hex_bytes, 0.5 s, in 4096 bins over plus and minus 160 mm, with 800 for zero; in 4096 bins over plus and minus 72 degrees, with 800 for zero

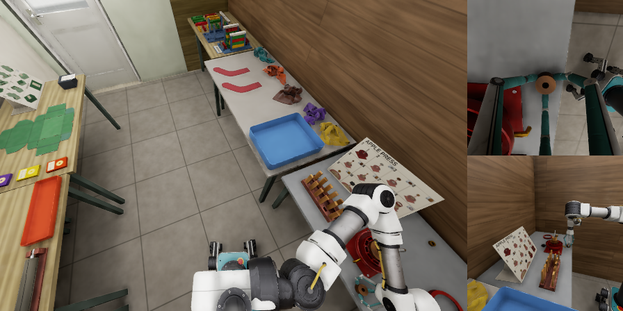R 615 1029 -131, 1 100 0, -100 1 8, 40, tips 0 -25 200, 23 14 200, -23 14 200. Base. Camera 1050, -1 85 52, 100 1 0

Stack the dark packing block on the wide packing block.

8027FE6A7800800800DF28008B37C67237827A58DE77E7AC800800800
